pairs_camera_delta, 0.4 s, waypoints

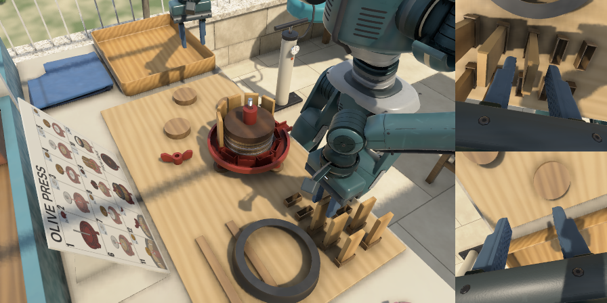R -104 -332 988, 1 70 71, -94 26 -24, 47. L 207 113 701, 2 70 71, -49 -61 62, 34. Base. Camera 694, -1 -70 -71

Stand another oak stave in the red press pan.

R: position x=+0 y=+0 z=+0 | L: position x=+0 y=+0 z=+0 rotation rx=+0.0 ry=-0.1 rz=+0.0 grip=-32 | base forward=+0 left=+0 turn_left=+0.0
